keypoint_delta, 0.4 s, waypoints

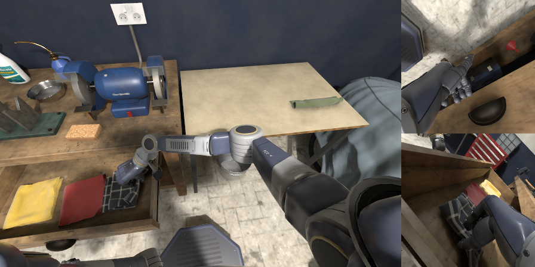R -278 641 217, -16 98 -10, -85 -19 -49, 22, tips 9 1 124, 19 36 119, 5 41 122, -12 47 122, -28 49 109. L -447 687 -11, -23 -1 97, 0 -100 -1, 0, tips 64 -96 80, 20 -33 103, 5 -36 101, -8 -31 95, -22 -29 72. Base. Head -8 53. Camera 1400, 0 80 60, 100 0 0

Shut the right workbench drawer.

R477492486540495518543512527t500501500i500500500m500500500r500500500l500501500 L500499500500502500500502500t500500500i500500500m500499500r500500500l500500500 B500500500
